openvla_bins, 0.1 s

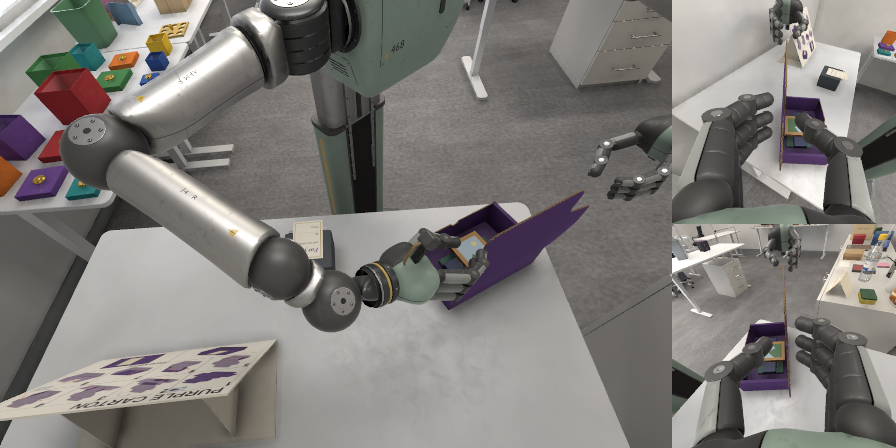R 197 48 524, 87 -21 44, 45 70 -55, 26, tips 0 -23 145, 23 21 147, 0 21 147, -23 21 147. L 478 -81 580, -80 59 12, -44 -70 56, 25, tips 0 22 145, 23 -21 147, 0 -20 147, -23 -21 147. Base. Camera 1566, -11 -57 -81

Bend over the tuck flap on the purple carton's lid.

138 126 133 128 128 128 54 128 128 128 128 128 128 128 128 128 128 128 128 119 135 130 128 128 128 52 128 128 128 128 128 128 128 128 128 128 128 128 128 128 128
